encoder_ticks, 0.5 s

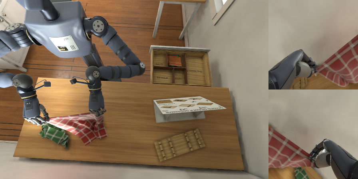R joints 106 45 -100 127 43 -75 88, 544 -115 509, 34 3 -94, 94 6 34, 0, tips 16 42 123, 21 57 125, 5 56 125, -12 52 122, -28 54 109. L joints 55 40 -41 128 30 -94 51, 545 160 509, 34 -2 -94, -94 7 -34, 0, tips 14 -39 125, 21 -51 126, 4 -49 126, -12 -47 121, -27 -49 109. Torso joints 834. Base. Camera 659 343 1202, -30 5 -95, 13 99 1
3255,2556,907,3489,2532,1190,3046,0,16,42,123,21,57,125,5,56,125,-12,52,122,-28,54,109,2672,2504,1585,3508,2386,975,2625,0,14,-39,125,21,-51,126,4,-49,126,-12,-47,121,-27,-49,109,834,0,0,2048

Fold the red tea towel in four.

3252,2555,903,3490,2526,1190,3050,0,17,53,118,20,49,122,5,53,123,-12,53,122,-28,54,109,2666,2507,1584,3512,2383,977,2626,0,17,-59,118,20,-39,121,4,-44,123,-12,-47,121,-28,-49,109,883,0,0,2048
